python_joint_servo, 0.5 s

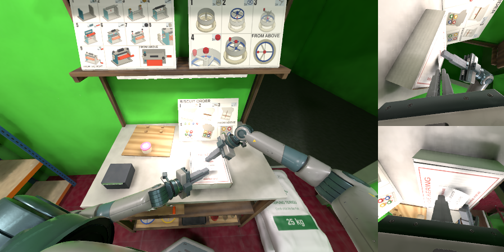R joints 61 23 -76 90 -90 68 -51, 561 53 896, -19 54 -82, -94 -34 0, 0. L joints -2 37 -45 129 -13 -29 148, 478 47 907, 76 -61 -24, 40 14 91, 7. Torso joints 786. Base. Camera 133 26 1519, 71 23 -66, 31 -95 0
right.servo_j([1.070, 0.395, -1.326, 1.569, -1.570, 1.188, -0.891])
right.gripper.move(0.000)
left.servo_j([-0.031, 0.638, -0.788, 2.259, -0.224, -0.503, 2.588])
left.gripper.move(0.007)
torso.move(0.786)
base.move(0.000, 0.000, 0.000)

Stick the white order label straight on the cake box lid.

right.servo_j([1.080, 0.412, -1.324, 1.617, -1.573, 1.196, -0.851])
left.servo_j([-0.179, 0.777, -0.655, 2.365, -0.195, -0.432, 2.607])
left.gripper.move(0.008)
